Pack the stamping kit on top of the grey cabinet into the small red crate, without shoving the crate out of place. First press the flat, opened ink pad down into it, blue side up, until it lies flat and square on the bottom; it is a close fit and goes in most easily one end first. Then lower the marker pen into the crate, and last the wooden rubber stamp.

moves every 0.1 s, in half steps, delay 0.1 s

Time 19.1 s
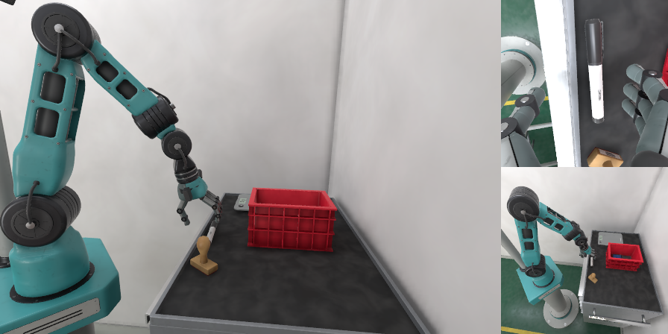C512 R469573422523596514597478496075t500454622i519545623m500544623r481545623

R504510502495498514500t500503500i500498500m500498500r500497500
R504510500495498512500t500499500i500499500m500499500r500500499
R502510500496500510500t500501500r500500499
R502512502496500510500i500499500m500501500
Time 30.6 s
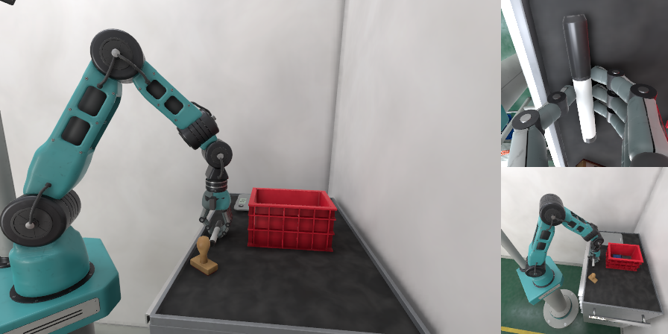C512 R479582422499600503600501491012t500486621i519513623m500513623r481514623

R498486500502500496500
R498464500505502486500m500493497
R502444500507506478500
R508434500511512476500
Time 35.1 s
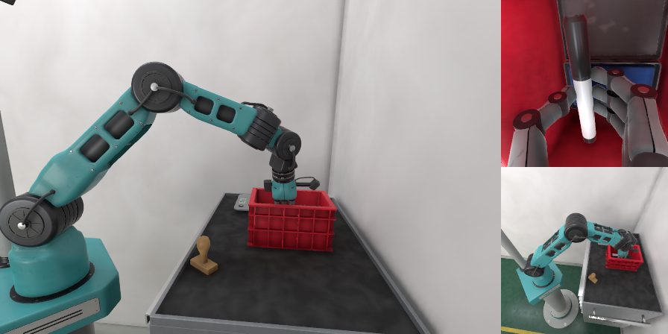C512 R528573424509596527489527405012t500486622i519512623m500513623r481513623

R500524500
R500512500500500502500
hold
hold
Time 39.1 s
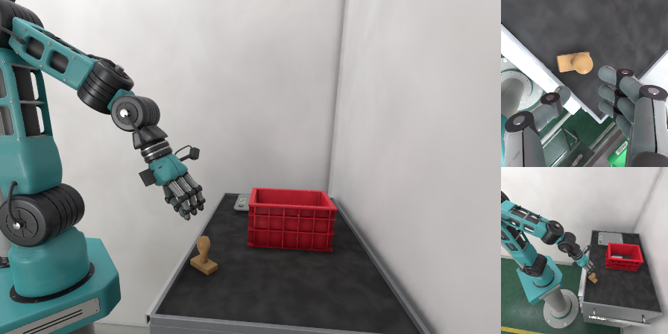C512 R468551383544590495569463438027t500479621i519520623m500520623r481520623

hold
R502504500t500497500i500502500m500502500r500502500
R510520500t500494500i500506500m500506500r500506500
R518540499t500491500i500509500m500509500r500509500
R524556499t500491500i500509500m500509500r500509500
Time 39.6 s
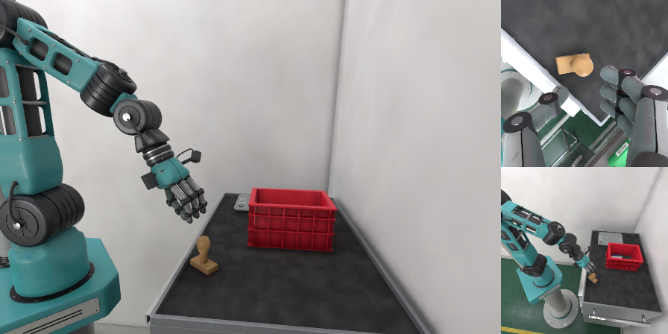C512 R470555383544590495569463437036t500474622i519525623m500525623r481525623

R526560499t500493500
R520548499
R514534499m500502500
R512526501
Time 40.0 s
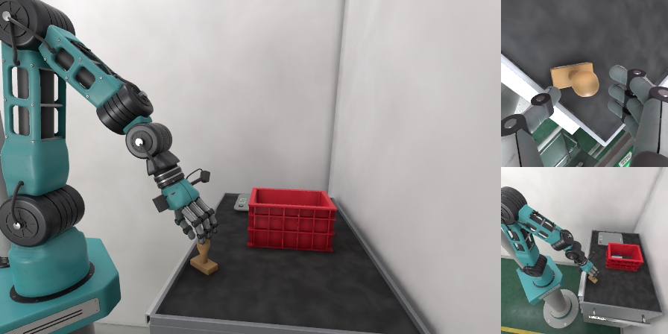C512 R475566382544590495569463437048t500468622i519531623m500531623r481531623

R510520500
R506512498
hold
R500500500
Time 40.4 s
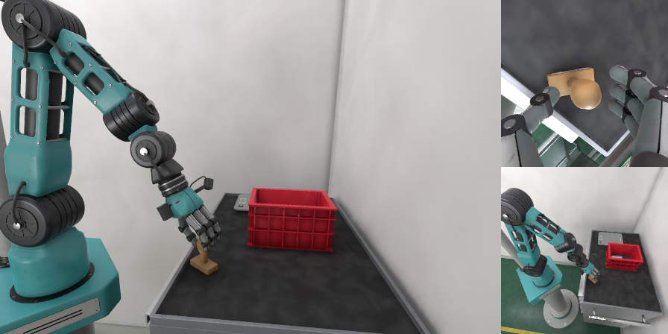C512 R476569382544590495568463437049t500468622i519531623m500531623r481531623

hold
Rt500502500i500498500m500498500r500498500
Rt500505500i500495500m500495500r500495500
Rt500509500i500492500m500492500r500491500
Rt500511500i500489500m500489500r500489500
Rt500512500i500488500m500488500r500488500
Ri500492500r500492500
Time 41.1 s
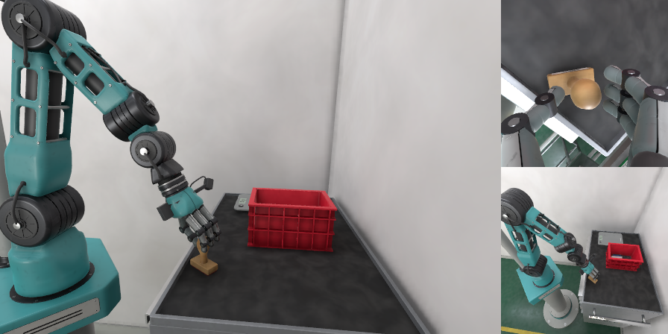C512 R476569382544590495568463437029t500478622i519520623m500521623r481520623

Rt500502499i500501499m500500499r500500499
Rt500506497i500501499m500497498r500500499
Rt500510496i500498499m500494498r500498499
Ri500497499m500493498r500497499
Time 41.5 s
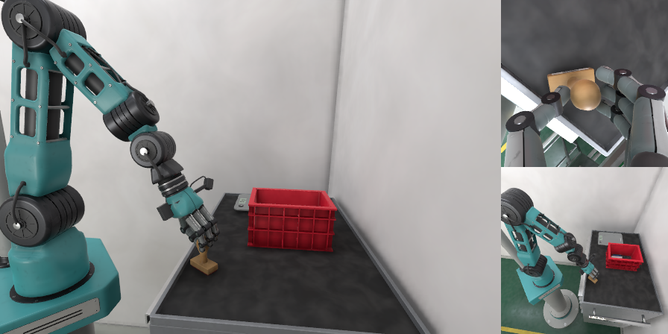C512 R476569382544590495568463437026t500481621i519518622m500522623r481517622

R500496500t500510497i500495499m500490498r500495499
R500472500i500496499m500488497r500496499
R504444502502498500500t500509498i500496500m500487497r500495499
R521428513498490500500
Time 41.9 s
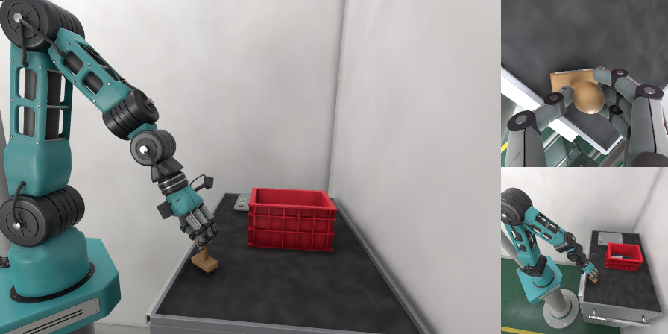C512 R477563382544590496569463438024t500483620i519513621m500521623r481514622

R541422526494482498500t500510497i500498500m500487497
R556424537492474498500
R564430541490470498500
R570436543490468498500
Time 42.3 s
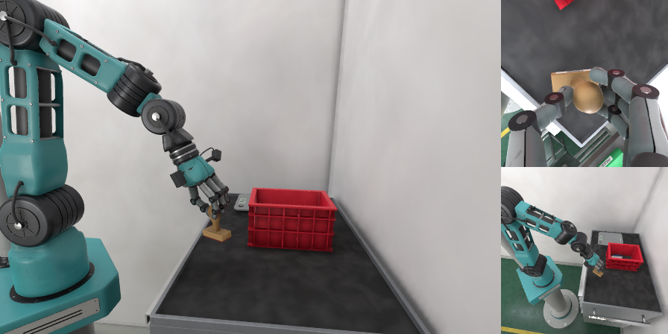C512 R488546389546589498578459453024t500483621i519512621m500521623r481514622

R572436545490468498500
R574444545492466498500
R574452547496466498500
R576466547500466500500
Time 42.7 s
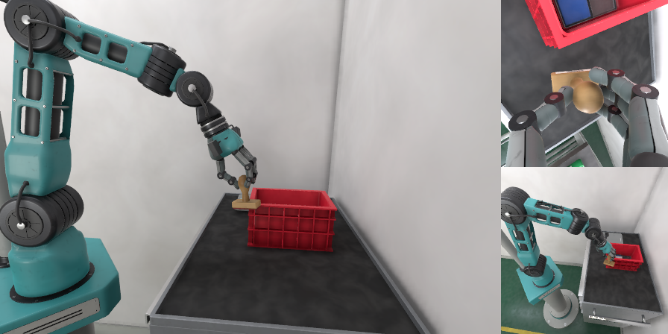C512 R502535398547588504586456474024t500483621i519512621m500521624r481514622

R574482545504464504500
R570500541510466506500
R562510537514468509500
R547516526512476509500
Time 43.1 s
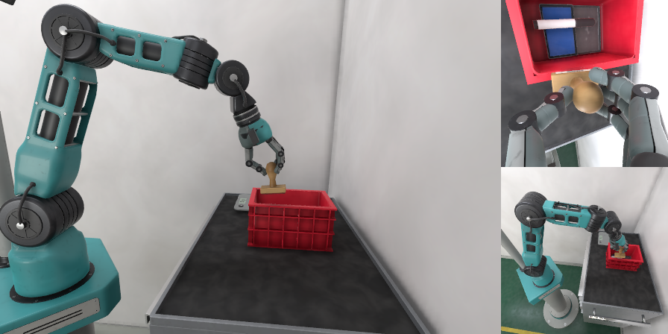C512 R518532408540590519591460495024t500483621i519512621m500521624r481514622

R531516517510484506500i500499500m500486496r500496499
R516508511
R504502502502498500500
hold
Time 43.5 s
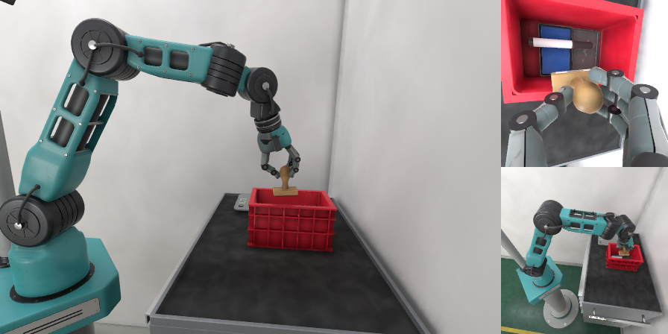C512 R523534411535590527593463503023t500483621i519511621m500521623r481514622

hold
R500520508502504502500
R497540518502508504500
R497548522500510504500
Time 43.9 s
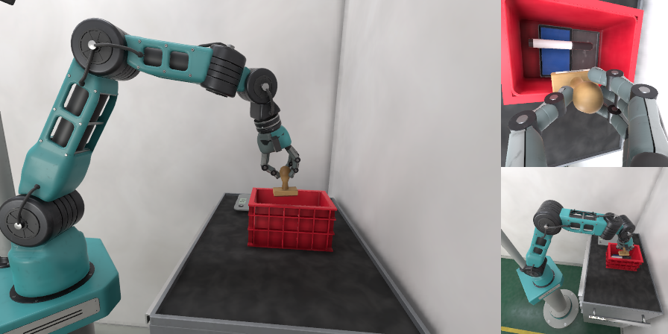C512 R523539413534590527594465500023t500483621i519511621m500521623r481514622

R495550522500510504500
R497552518502510504500
R497554514502508504500
R498554508
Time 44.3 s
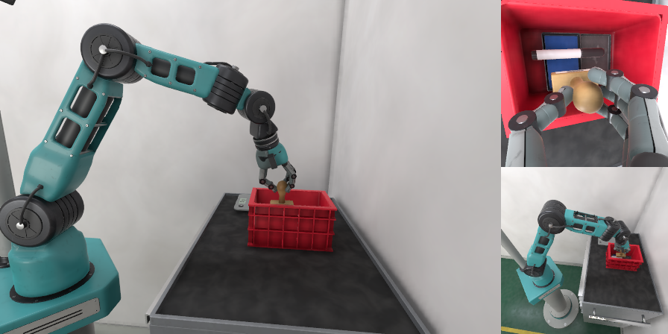C512 R523550417533591526594468493023t500483621i519511621m500521623r481514622

R500554504
R500550500
R500546500
R498536500
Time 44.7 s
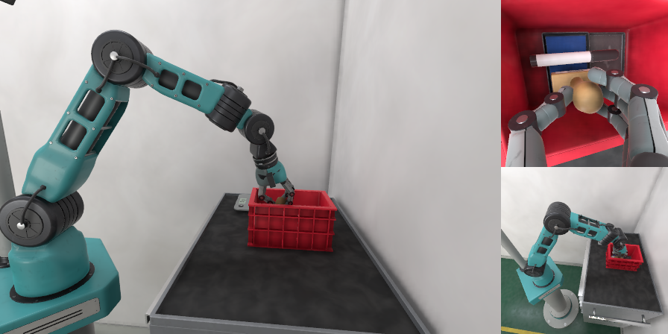C512 R523560417533591526595468493023t500483621i519511621m500521623r481514622

R498526500
R500514500
hold
hold
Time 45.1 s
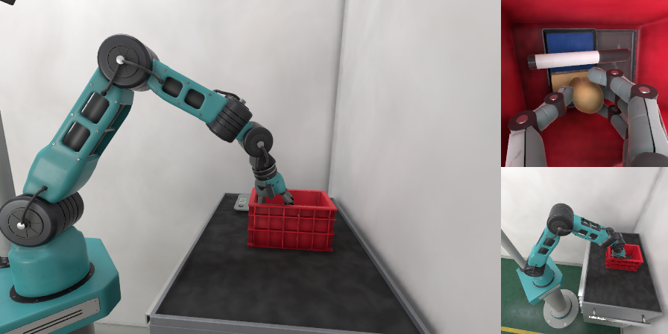C512 R522565417533591526594468493025t500482621i519511621m500522624r481514622

Rt500508498m500489497r500497499
Rt500503499m500496499r500499500
Rt500499500m500501500r500501500
Ri500501500
Rt500499500i500502500r500501500
Rt500499500m500501500r500501500
Rt500497500i500504500m500503500r500503500
Rt500492500i500510501m500507499r500509500
Rt500491500i500513501r500510500
Rm500503500r500509501
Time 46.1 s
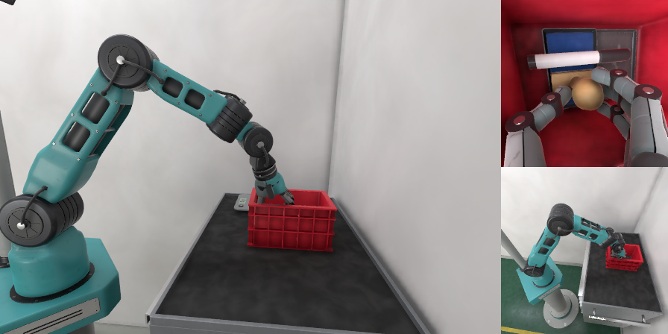C512 R522565417533591526594468493038t500476621i519520622m500528623r481522622

Ri500507501m500499500
hold
R500496500
R500478500
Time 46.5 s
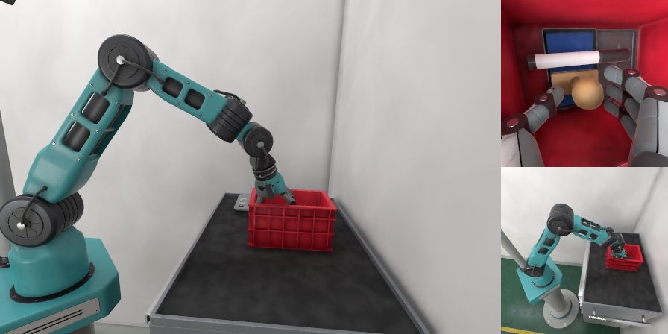C512 R522565417533591526594468493041t500472621i519526623m500528623r481526623

R500454500
R498432498
R492420498
R480414495
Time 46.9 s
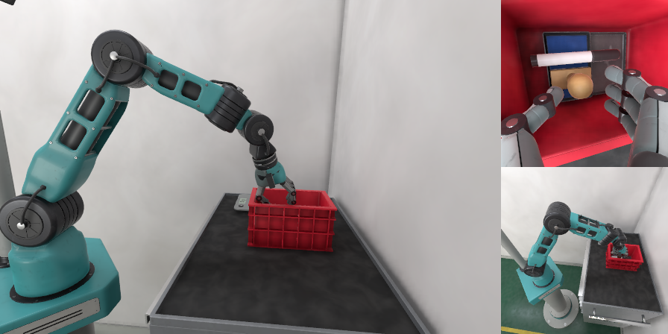C512 R522553417533591526594468493041t500471621i519526623m500527623r481527623

R470414495
R470430495
R478452495
R488476495
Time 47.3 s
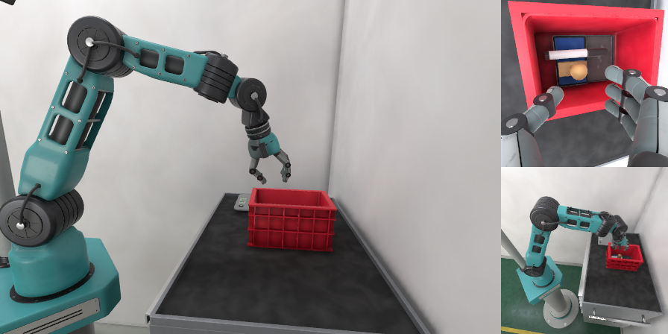C512 R516536416533591525594468493041t500471621i519526623m500527623r481527623

hold
R500500500
hold
hold
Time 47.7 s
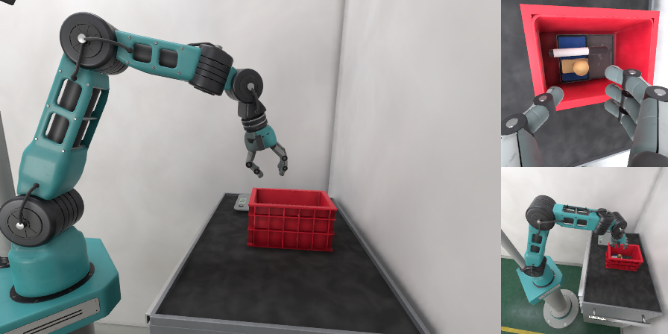C512 R515535416533591526594468493041t500471621i519526623m500527623r481527623

hold
hold
hold
hold
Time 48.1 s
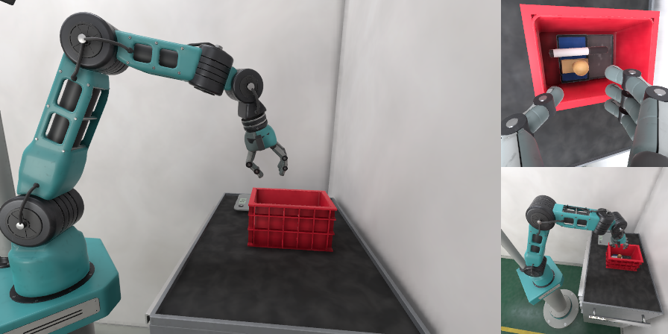C512 R515535416533591526594468493041t500471621i519526623m500527623r481527623

hold
hold
hold
hold
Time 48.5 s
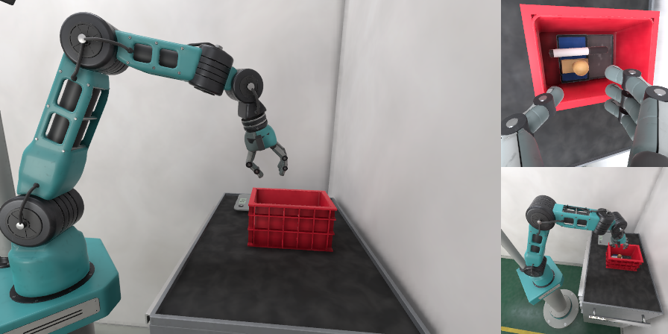C512 R515535416533591526594468493041t500471621i519526623m500527623r481527623

done
